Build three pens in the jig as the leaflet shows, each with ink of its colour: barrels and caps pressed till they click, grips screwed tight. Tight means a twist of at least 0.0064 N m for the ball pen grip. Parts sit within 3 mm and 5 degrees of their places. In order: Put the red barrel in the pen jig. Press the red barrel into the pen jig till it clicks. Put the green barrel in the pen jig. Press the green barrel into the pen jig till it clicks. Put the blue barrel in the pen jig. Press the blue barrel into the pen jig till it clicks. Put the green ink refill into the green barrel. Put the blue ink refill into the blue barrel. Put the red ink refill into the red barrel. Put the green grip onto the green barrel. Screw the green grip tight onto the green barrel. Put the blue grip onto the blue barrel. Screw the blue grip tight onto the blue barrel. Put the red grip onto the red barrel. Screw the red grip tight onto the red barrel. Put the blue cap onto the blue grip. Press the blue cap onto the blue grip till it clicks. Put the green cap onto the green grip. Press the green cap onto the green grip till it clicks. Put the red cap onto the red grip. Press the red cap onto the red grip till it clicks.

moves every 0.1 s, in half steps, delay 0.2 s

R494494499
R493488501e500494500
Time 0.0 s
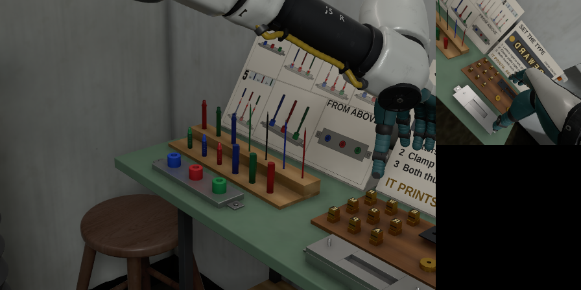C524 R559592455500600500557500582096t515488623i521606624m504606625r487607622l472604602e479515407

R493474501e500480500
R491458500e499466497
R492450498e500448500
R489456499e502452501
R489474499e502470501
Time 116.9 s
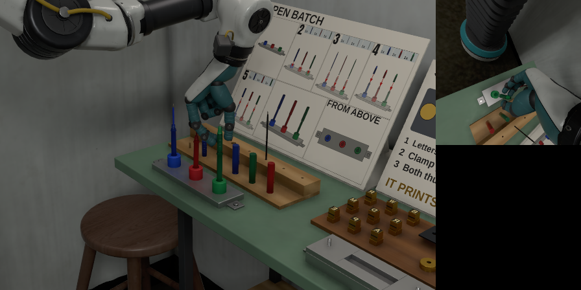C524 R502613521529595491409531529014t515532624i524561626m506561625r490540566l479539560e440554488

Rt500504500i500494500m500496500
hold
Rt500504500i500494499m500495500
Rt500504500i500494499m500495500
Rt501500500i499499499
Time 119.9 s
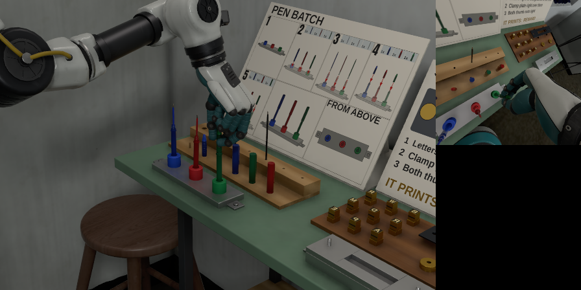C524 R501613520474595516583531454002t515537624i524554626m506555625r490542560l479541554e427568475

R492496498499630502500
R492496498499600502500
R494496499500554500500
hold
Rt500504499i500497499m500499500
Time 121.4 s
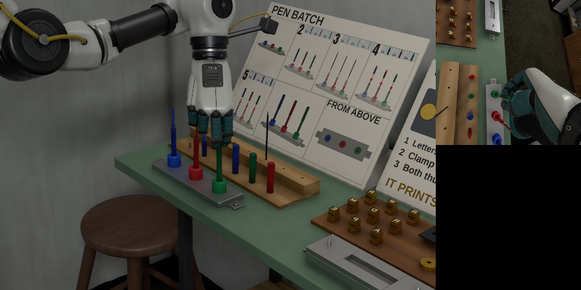C524 R501613521498595531506531405012t514532624i524559626m506559625r490542560l479541554e430564489

R500496500500446500500l500498503
R502496501500404500500r500500502l500499503
R502496501500376500500r500500502
R501496503501372498500
R500496504501370498500r500499501
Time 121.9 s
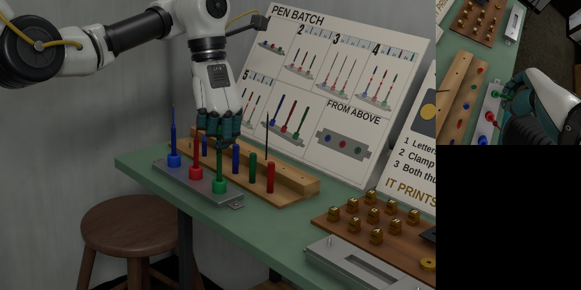C524 R502613521485595528544531416013t515533624i523561626m506560625r490542563l478539558e429565486

R500496504501370498500r500499501
R497496505500372500500l501500501
R497496505500372500500r500499501
R497496505500372500500r500499501
R496496505501374498500
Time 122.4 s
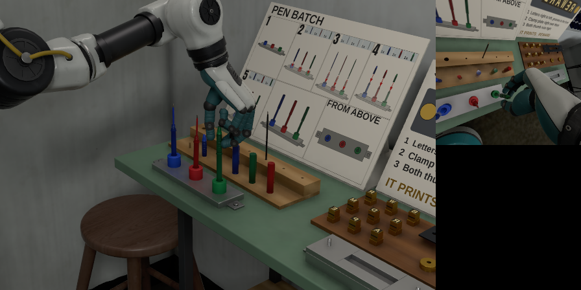C524 R501613521469595500595531499013t515533624i523561626m506561625r490541565l479539559e428567473

R494496504503380499500
R494496504502380501500
R494496504500382500500
R494496504500382500500
R493496501500382500500
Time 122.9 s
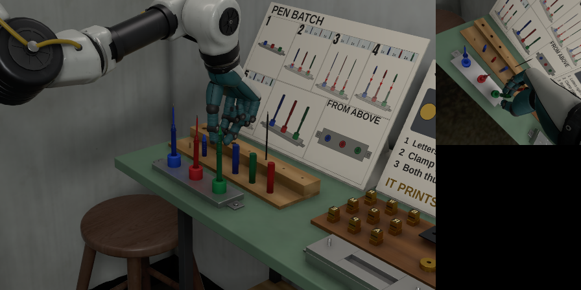C524 R501613520484595473549531581013t515533624i523561626m506561625r490540566l479539560e433563467

R494496499502382501500
R492496498500382500500
R494496499500382500500
R492496498500382500500
R493496497500380500500
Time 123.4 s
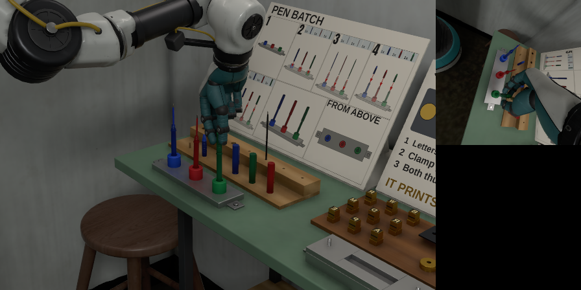C524 R502613520514595472460531586013t515533624i523561626m506561625r490540566l479539560e438558475

R494496495500388500500
R497494496500426500500
hold
hold
hold
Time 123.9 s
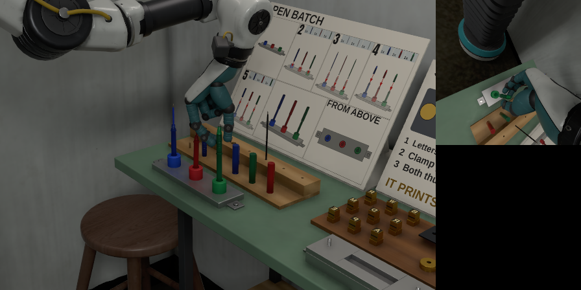C524 R502613521529595491410531530013t515533624i523561626m506561625r490540566l479539560e440555488

R496496500t500505500i500494500m500495500
hold
Rt500505500i500494500m500494500
Rt500505500m500494500
Rt500503499i500497499m500498499
Rt500507497i499496498m500498497r500500498l500500498
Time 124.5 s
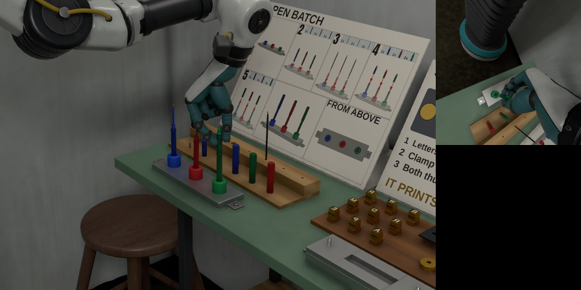C524 R502613521529595491410531530005t515537625i524556626m506557626r490540566l479539560e440554488

Rt500505498i500497499m500499498r500500497l500500497
hold
R496496498500510500500r500500497l500500498
R497496501500548500500i499498499r500501498l500501498
R499496502500590500500
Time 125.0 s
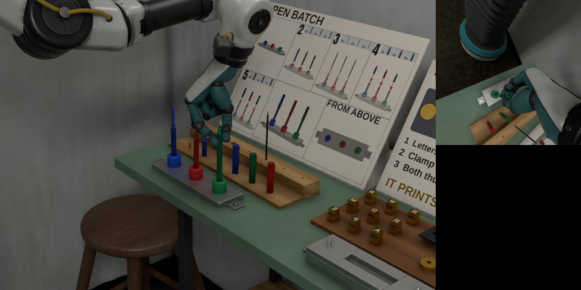C524 R502613521529595491410531530003t515538624i524555626m507556625r490540563l479539557e440554488

R501496503500616500500
R500496500500618500500r499501499l500500499
R500496500500618500500t501506498i499496499m499497499
R502496501501618498500r500501498l500500499
R502496501501618498500
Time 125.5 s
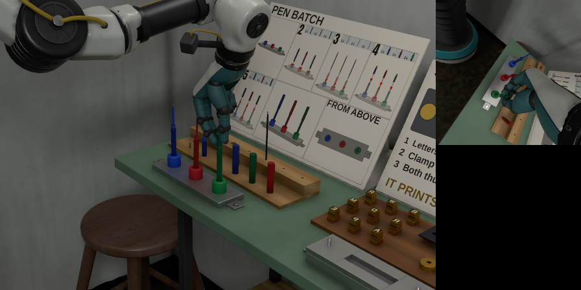C524 R502613521516595474449531580003t515537624i524555626m507556625r490541561l479540555e439557479

R502496501501618498500m500497499l501501499
R501496498500620500500
R501496498500620500500
R501496498501620498500
R501496498501620498500
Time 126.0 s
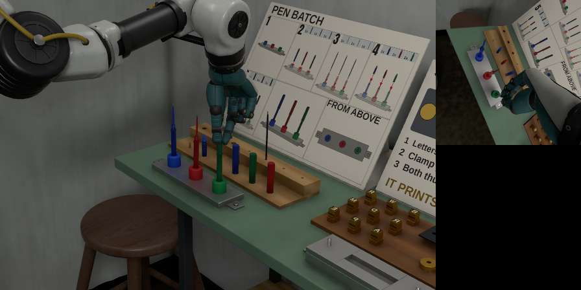C524 R502613520487595471538531587002t515538624i524555626m506555625r490542559l479541554e434562468

R499496497500622500500
R498496495500626500500
R497496496500628500500
R497496496500628500500
R495496496499630502500
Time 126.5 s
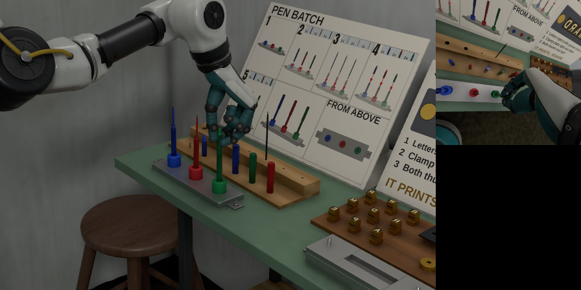C524 R501613520469595496594531513002t514538624i524555626m506555625r490542559l479541554e429567470

R495498496499630502500
R493498497499632502500
R492496498499630502500
R492496498499618502500
R493496501499576502500
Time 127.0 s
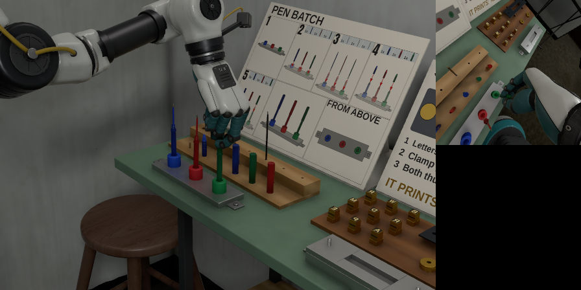C524 R502613521482595526555531423001t514539624i524553625m506556626r490542559l479541554e428567483

hold
R496498500500506500500
hold
hold
hold
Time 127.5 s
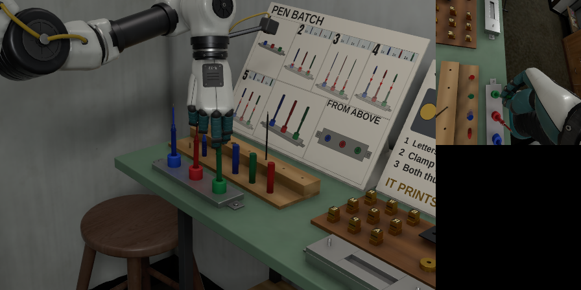C524 R501613521498595531506531405002t514538624i523552625m506558626r490542559l479541554e430563489

hold
Rt501504499m500497499
R498496499t500501500m500499500
Rt500498500i500501500m500502500
Rt500496500i500504500m500504500
Rt500495500i501508501m500506500
Rt501494500i501512501m500507500r500500502l500499502
Rt501496500i500509500m500503499r499500503l500500503
